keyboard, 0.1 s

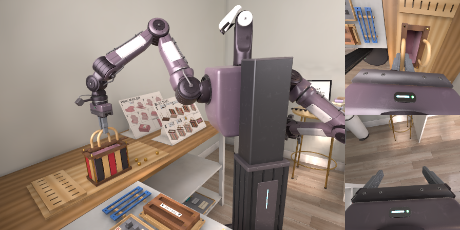R 710 547 1198, 48 73 49, 71 0 -70, 110. L -317 292 839, 0 100 -1, -72 1 69, 11. Base. Camera 542, -2 27 96, 100 6 0

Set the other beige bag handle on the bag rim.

L> f2 x11
